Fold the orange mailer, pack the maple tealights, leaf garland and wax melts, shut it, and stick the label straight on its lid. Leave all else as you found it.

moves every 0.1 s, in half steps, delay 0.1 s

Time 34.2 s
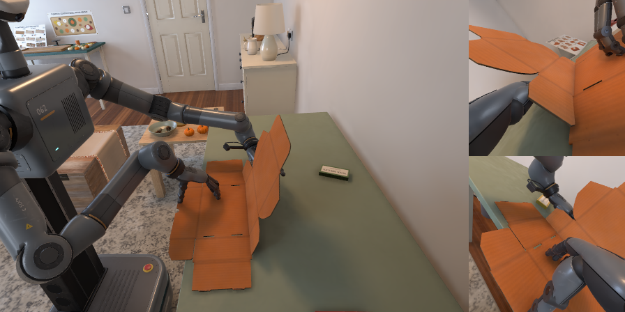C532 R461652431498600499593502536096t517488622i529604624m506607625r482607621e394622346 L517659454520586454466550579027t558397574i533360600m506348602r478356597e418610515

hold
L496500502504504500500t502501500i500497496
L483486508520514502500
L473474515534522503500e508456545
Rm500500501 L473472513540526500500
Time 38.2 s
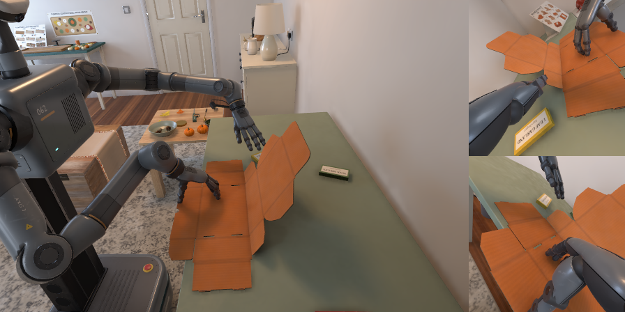C532 R461652431498600499593502536096t517488622i529604624m506607625r482607621e394623346 L502641496506600495457507590027t558397574i533360600m506348602r478356597e406589546

hold
L502504500
hold
L504504498i500501500
Li500497496
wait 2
Li500497496
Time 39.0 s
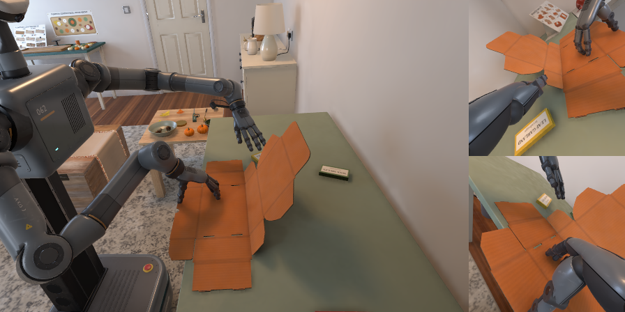C532 R461652431498600499593503536096t517488622i529604624m506607624r482607621e394623346 L502641495506600495457507590027t558397574i533360601m506348602r478356597e406589546

Lt507505503i500501500m500501501
Lt521526517i499510510m500509509r500504504
Lt518556535i498520516m500524517r501512512
Lt489581545i497523516m500530518r503525518
Lt444591533i498522512m500529513r503529518
Lt446562516m500520507r502518510
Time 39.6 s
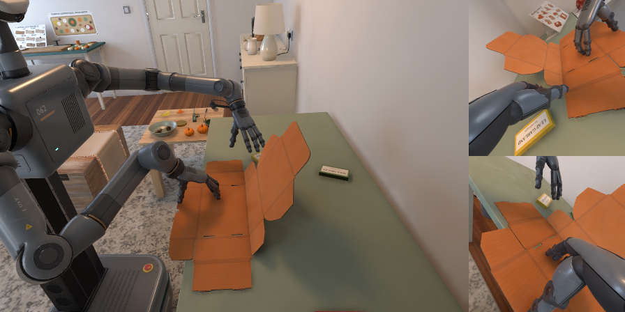C532 R461652431498600499593503536096t517488622i529604624m506607624r482607621e394623346 L502641495506600495457507590056t577447607i531380617m506370618r480369609e406589546

Lt461534501i499507503m500514503r501513506
Lt485514497
Lt492506498
Lr500502500
hold
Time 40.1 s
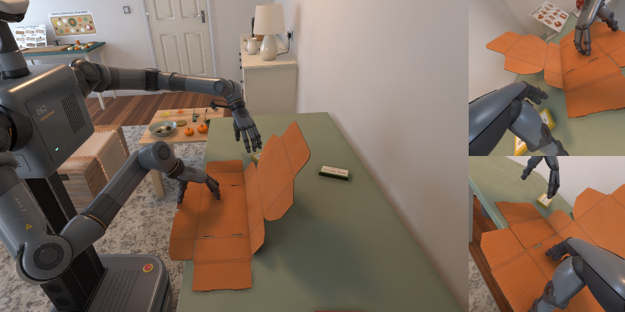C532 R461652431498600499593503536096t517488622i529604624m506607624r482607621e394623346 L502641495506600495457507590096t519512622i529394623m506392625r482392621e406589546

hold
Rm500499501
Re517484492
Re534460479
Re544446472
Re546442474
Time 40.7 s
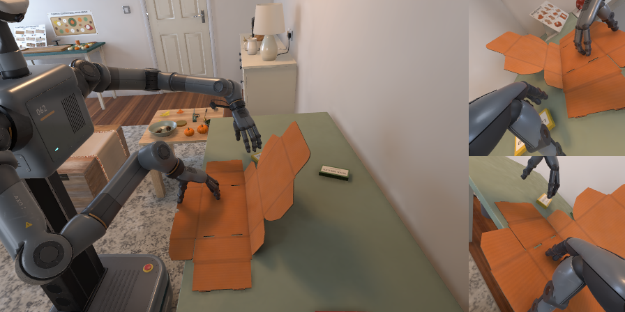C532 R461652431498600499593503536096t517488622i529604624m506607624r482607621e397619343 L502641495506600495457507590096t517513622i529394623m506392625r482393621e406589546

Re542442478
Re529458487
hold
hold
hold
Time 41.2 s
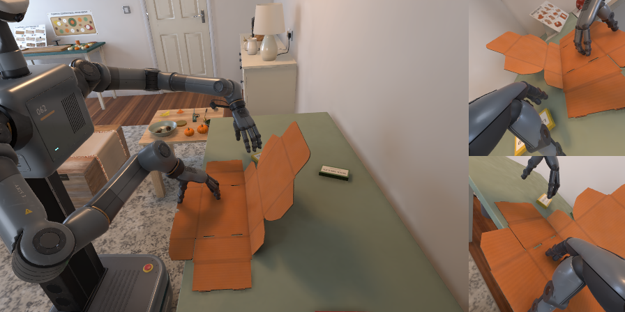C532 R461652431498600499593503537096t517488622i529604624m506607624r482607621e404608338 L502641495506600495457507590096t517513622i529394623m506392625r482393621e406589546

R497492494506500483500t500508502i500497501m500496501r500497500 L474482460502508502500t500498501i500503501m500503500r500503500
R493470493517498462500t500514502i499492501m500491501r501491500 L448464420504516504500t500492502i499508502m500509500r501509500
R487462491524498452500t500516501i499489500m500489499r501489500 L441462407504518504500t500488502i499513501m500512500r501512500
R487474485523498450500t500512500i499491499m500490499r501489500 L449470406504518504500t500487501i499512500m500512500r501512500e517484492
R492486475523496448500t500510499i500495498m500489499r501489500 L461484407503518506500t500497501i500501500m500499500r500503500
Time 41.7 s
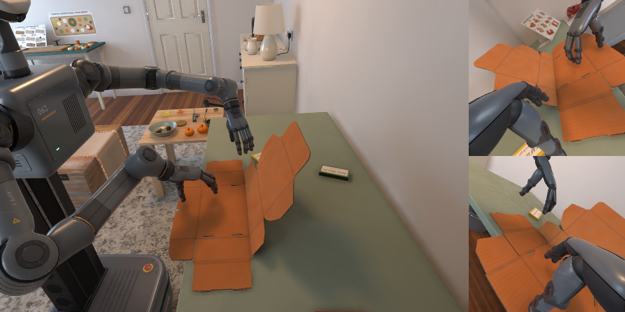C532 R460646430526596512589472536076t517502624i528593626m506597625r483597621e390612330 L492634479504600497467504594084t517505624i528405625m506403625r483404621e407586546

R499492464523496448500t500511500i499494499m500488500r501489500 L475492410503518506500t500487502i500504501m500501500r500502500
R496498460522496454500t500508500i499489500m500488500r501489500 L486500417502516504500t500504500i500502500m500503500r500502500
R492500461520496458500i500498500m500500501r500495500 L493502424502512502500t500500498i500502499m500505500
R487502465518496460500t500499500i500499500m500499500r500499500 L499512422502510502500t500506498i500500499m500504500
R477506470515498464500t500501500i500496500m500495500r500496500e439500492 L507530405500510500500t500501499
